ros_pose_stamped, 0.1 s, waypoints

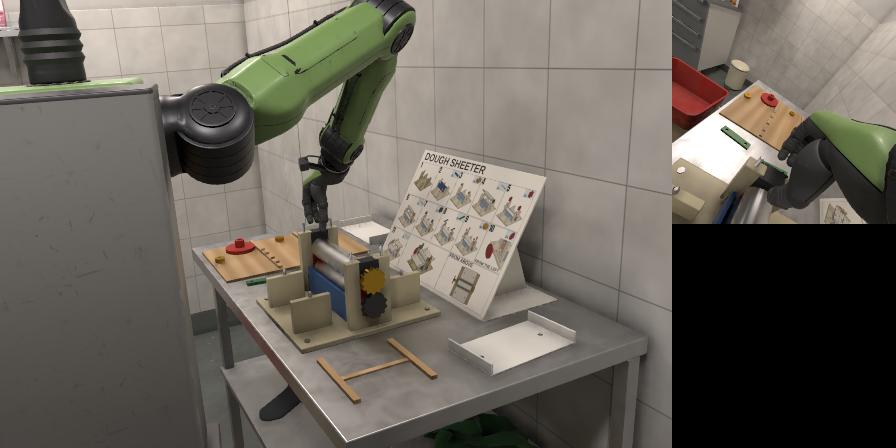R 536 -372 166, 7 4 -100, 98 20 8, 37, tips 14 19 125, 21 71 125, 4 71 125, -12 72 122. Base. Camera -725 -158 533, 94 -19 -28, -22 -97 -6
pose: {position: {x: 0.5356, y: -0.3720, z: 0.1663}, orientation: {x: 0.633, y: 0.773, z: 0.036, w: 0.016}}
gripper: {position: 0.0368}
thumb: {thumb_x: 0.0144, thumb_y: 0.0193, thumb_z: 0.1252}
index: {index_x: 0.0211, index_y: 0.0713, index_z: 0.1254}
middle: {middle_x: 0.0045, middle_y: 0.0708, middle_z: 0.1249}
ring: {ring_x: -0.0123, ring_y: 0.0722, ring_z: 0.1219}
base: {forward: 0.0000, left: 0.0000, turn_left: 0.000}

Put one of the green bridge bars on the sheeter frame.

pose: {position: {x: 0.5346, y: -0.3723, z: 0.2146}, orientation: {x: 0.633, y: 0.773, z: 0.035, w: 0.016}}
gripper: {position: 0.0349}
thumb: {thumb_x: 0.0149, thumb_y: 0.0218, thumb_z: 0.1246}
index: {index_x: 0.0210, index_y: 0.0714, index_z: 0.1254}
middle: {middle_x: 0.0045, middle_y: 0.0709, middle_z: 0.1248}
ring: {ring_x: -0.0123, ring_y: 0.0723, ring_z: 0.1218}
